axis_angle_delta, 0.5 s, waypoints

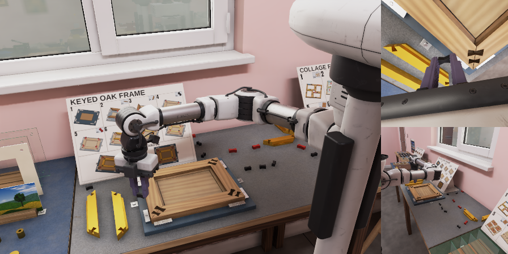R 540 434 74, 0 1 -100, -57 -82 -1, 21. Base. Camera -177 466 613, 87 -23 -44, -28 -96 -5

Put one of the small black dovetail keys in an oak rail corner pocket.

position: -5.9 -3.0 -0.8; rotation: -0.05 0.05 -1.00 9.9; gripper: 0.0
base: 0.0 0.0 0.0
